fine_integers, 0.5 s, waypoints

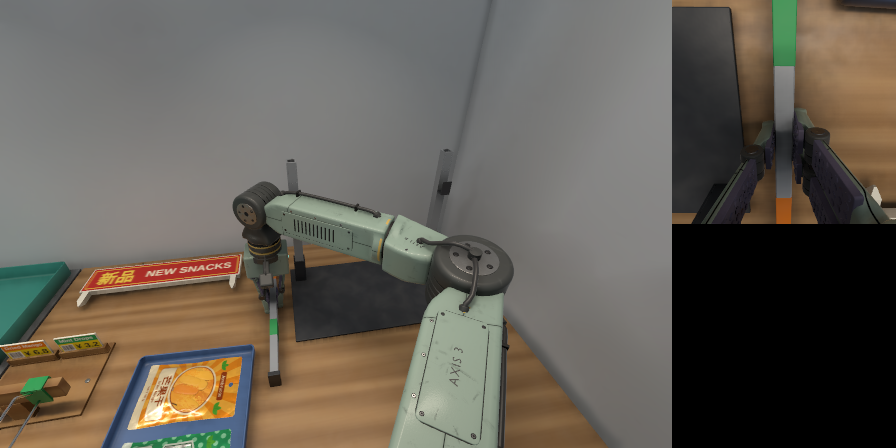R 705 224 824, 0 0 -100, -32 95 0, 15. Base. Head 9 33. Camera 244 13 1348, 83 12 -55, 15 -99 0
70546,22431,82423,-5069,30978,53,1452,0,0,0,1495,5807

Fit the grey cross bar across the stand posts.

69759,21768,87394,-6624,30832,-64,667,-6,15,1,1523,5802
